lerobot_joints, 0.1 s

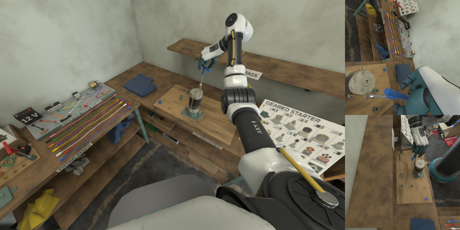R joints 69 26 60 52 -105 -82, 634 -373 387, 37 -9 -92, 22 98 0, 20, tips 15 22 124, 15 72 126, 6 43 74, -10 40 66, -21 39 60. Torso joints 426. Base. Head -15 50. Camera 69 -25 724, 62 -17 -77, -27 -96 0
{"j1.pos": 68.7, "j2.pos": 26.0, "j3.pos": 59.7, "j4.pos": 52.0, "j5.pos": -105.4, "j6.pos": -82.3, "grip.pos": 21, "thumb_x.pos": 14.8, "thumb_y.pos": 22.0, "thumb_z.pos": 124.5, "index_x.pos": 15.5, "index_y.pos": 71.6, "index_z.pos": 125.8, "middle_x.pos": 6.5, "middle_y.pos": 43.2, "middle_z.pos": 74.0, "ring_x.pos": -9.6, "ring_y.pos": 40.4, "ring_z.pos": 66.3, "little_x.pos": -21.4, "little_y.pos": 38.9, "little_z.pos": 59.9, "t1.pos": 425.7, "forward.pos": 0.0, "left.pos": 0.0, "turn_left.pos": 0.0, "pan.pos": -15.5, "tilt.pos": 49.8}

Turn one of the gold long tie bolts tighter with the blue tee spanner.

{"j1.pos": 68.7, "j2.pos": 26.0, "j3.pos": 59.7, "j4.pos": 52.0, "j5.pos": -105.4, "j6.pos": -82.3, "grip.pos": 13, "thumb_x.pos": 14.8, "thumb_y.pos": 26.9, "thumb_z.pos": 124.5, "index_x.pos": 14.5, "index_y.pos": 65.6, "index_z.pos": 125.8, "middle_x.pos": 6.4, "middle_y.pos": 43.3, "middle_z.pos": 74.2, "ring_x.pos": -9.7, "ring_y.pos": 40.4, "ring_z.pos": 66.4, "little_x.pos": -21.2, "little_y.pos": 38.9, "little_z.pos": 60.1, "t1.pos": 425.7, "forward.pos": 0.0, "left.pos": 0.0, "turn_left.pos": 0.0, "pan.pos": -15.5, "tilt.pos": 49.9}
